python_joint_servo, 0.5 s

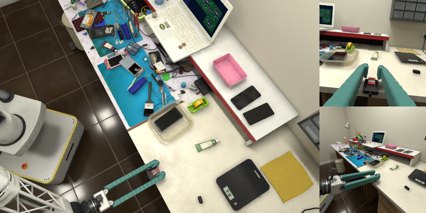R joints 23 35 115 -80 -65 33, 1022 -9 50, 67 69 -28, 71 -71 -2, 33. Torso joints 164. Camera 1048 -115 1179, -8 35 -93, 96 27 1
arm.servo_j([0.401, 0.605, 2.001, -1.391, -1.141, 0.576])
arm.gripper.move(0.033)
torso.move(0.164)

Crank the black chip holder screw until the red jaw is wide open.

arm.servo_j([0.485, 0.579, 2.040, -1.455, -1.204, 0.686])
